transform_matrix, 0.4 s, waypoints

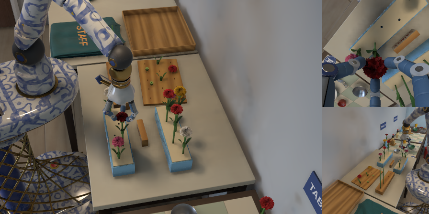R 237 -365 226, -1 0 -100, 100 -9 -1, 36, tips 0 -26 146, 22 13 146, -23 13 146. Base. Camera -184 -1195 1225, 40 57 -72, 84 -54 4
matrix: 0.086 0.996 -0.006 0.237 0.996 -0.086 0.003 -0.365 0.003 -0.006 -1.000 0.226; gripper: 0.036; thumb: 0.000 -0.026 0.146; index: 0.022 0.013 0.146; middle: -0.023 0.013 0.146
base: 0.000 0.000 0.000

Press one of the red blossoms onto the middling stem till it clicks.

matrix: 0.086 0.996 0.001 0.237 0.996 -0.086 -0.001 -0.366 -0.001 0.001 -1.000 0.219; gripper: 0.020; thumb: 0.000 -0.014 0.141; index: 0.007 0.004 0.140; middle: -0.009 0.005 0.141
